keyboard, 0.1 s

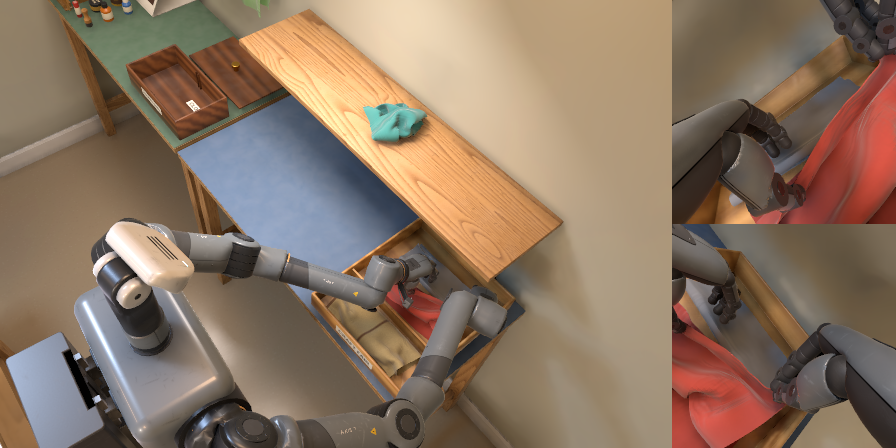R 405 1334 657, -5 100 2, 41 0 91, 0, tips 16 43 124, 24 50 124, 6 50 126, -13 47 121. L 299 1381 765, 18 98 8, -78 19 -60, 44, tips 17 -16 123, 26 -77 125, 6 -77 124, -15 -77 121. Base. Camera 2259, 4 82 57, 100 -5 0

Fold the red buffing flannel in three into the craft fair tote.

-
